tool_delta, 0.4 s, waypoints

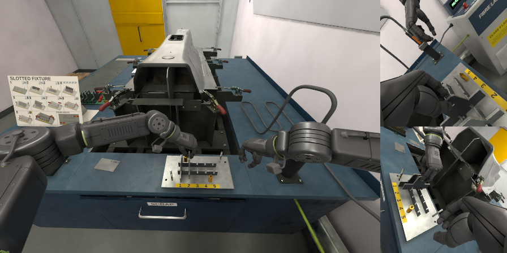R 187 394 284, 0 100 0, -50 0 87, 13, tips 13 27 105, 20 53 106, 5 52 105, -8 34 55, -18 33 50. L -4 458 363, 6 100 7, -100 6 2, 0, tips 13 -33 105, 19 -45 106, 5 -45 105, -9 -36 47, -18 -35 43. Base. Head 0 40. Camera 1331, 0 65 76, 100 0 0

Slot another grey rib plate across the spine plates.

R500500500500500500499t500500500i500500500m500500500r500500500l500500499 L500501510501501500500t502481492i498511496m499508496r501501501l501501501 B500500500 E501500
